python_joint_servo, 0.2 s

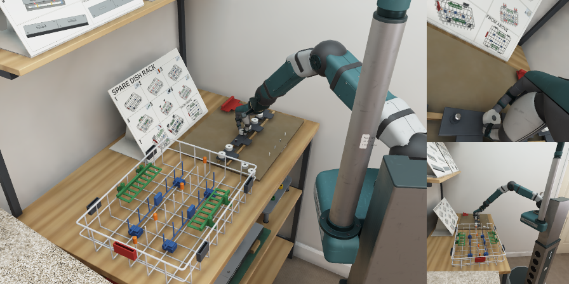R joints -33 64 75 5 1, 636 393 50, -1 0 -100, 84 54 -1, 11, tips 15 29 124, 15 65 125, 6 45 63. Torso joints 751. Base. Camera -762 406 998, 81 6 -58, 7 -100 0
arm.servo_j([-0.577, 1.117, 1.301, 0.082, 0.013])
arm.gripper.move(0.011)
arm.move_thumb(0.015, 0.029, 0.124)
arm.move_index(0.015, 0.065, 0.125)
arm.move_middle(0.006, 0.045, 0.063)
torso.move(0.751)
base.move(0.000, 0.000, 0.000)

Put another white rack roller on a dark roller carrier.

arm.servo_j([-0.577, 1.123, 1.301, 0.077, 0.013])
arm.gripper.move(0.000)
arm.move_thumb(0.016, 0.041, 0.120)
arm.move_index(0.017, 0.051, 0.121)
